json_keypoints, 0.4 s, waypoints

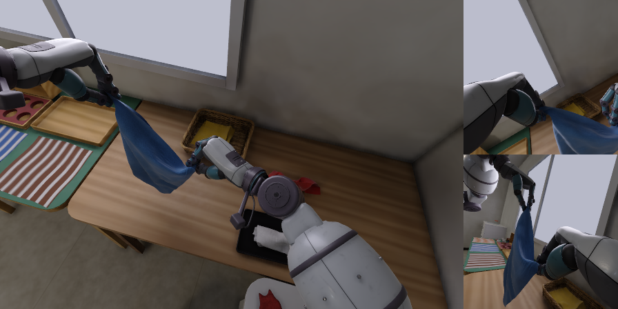R 700 14 271, -3 67 -74, 46 67 59, 0, tips 18 51 154, 30 62 155, 5 62 154. L 668 198 439, 33 -7 -94, -94 -13 -32, 0, tips 20 -49 154, 31 -64 155, 6 -58 153. Base. Camera 441 -191 777, 54 22 -81, 46 -89 7
{"right": {"points": [703.1, -66.5, 359.7, 694.9, 7.4, 265.0, 704.2, 20.7, 276.7], "thumb": [18.3, 51.0, 153.5], "index": [30.3, 62.5, 154.9], "middle": [5.4, 62.4, 153.9]}, "left": {"points": [627.7, 205.8, 551.6, 658.3, 196.3, 435.5, 677.1, 199.0, 442.0], "thumb": [19.8, -49.0, 153.8], "index": [31.2, -64.3, 155.5], "middle": [6.2, -58.2, 153.4]}, "base": [0.0, 0.0, 0.000]}

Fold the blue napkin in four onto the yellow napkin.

{"right": {"points": [703.4, -62.2, 355.3, 693.3, 12.0, 261.0, 703.2, 25.2, 272.5], "thumb": [23.1, 68.3, 147.6], "index": [29.1, 51.3, 150.7], "middle": [5.8, 59.5, 152.4]}, "left": {"points": [627.7, 199.8, 558.2, 656.8, 193.0, 441.5, 675.7, 195.2, 447.8], "thumb": [22.6, -66.7, 147.7], "index": [29.4, -50.6, 150.5], "middle": [5.8, -55.9, 152.2]}, "base": [0.1, 0.0, 0.000]}
